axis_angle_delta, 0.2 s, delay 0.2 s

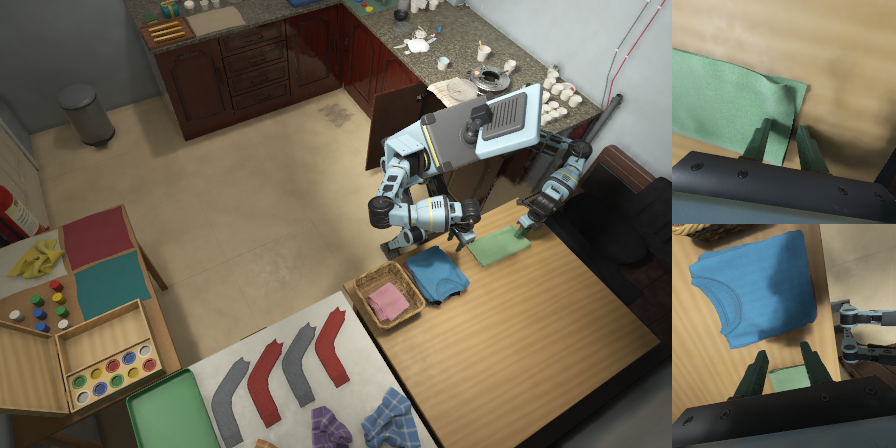R 470 -252 936, 0 -1 -100, -100 1 0, 45. L 496 133 785, 0 -13 -99, 1 99 -13, 36. Base. Camera 1038 -1097 2361, -49 27 -83, 45 89 3

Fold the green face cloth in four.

right position: 0.0 0.0 0.0
left position: 0.0 0.0 -0.5
